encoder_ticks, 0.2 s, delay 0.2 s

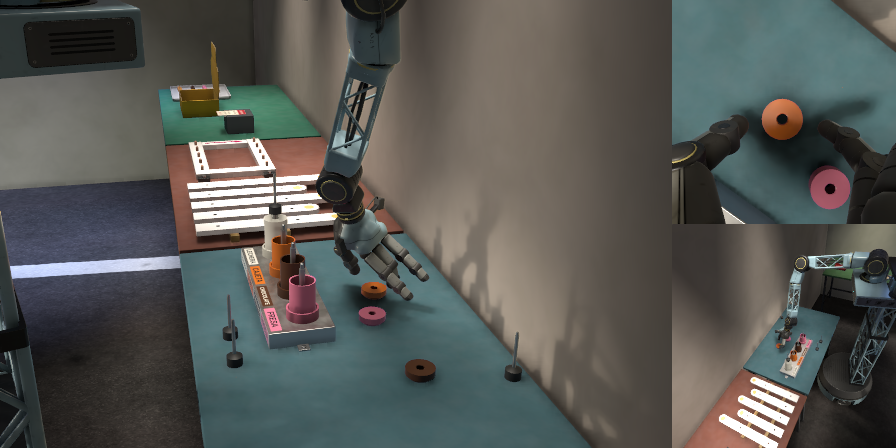R joints 12 94 27 90 -150 28 -158, 716 154 840, 38 13 -92, 34 -94 1, 82, tips 0 -54 176, 30 125 156, 0 51 178, -30 124 157. Torso joints 935. Camera -91 -1154 1576, 44 81 -37, 88 -48 1
2186,3115,2360,3070,338,2363,249,82,0,-54,176,30,125,156,0,51,178,-30,124,157,935

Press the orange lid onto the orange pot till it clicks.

2172,3146,2352,3021,335,2345,251,66,0,-46,176,30,126,156,0,43,178,-30,124,158,935
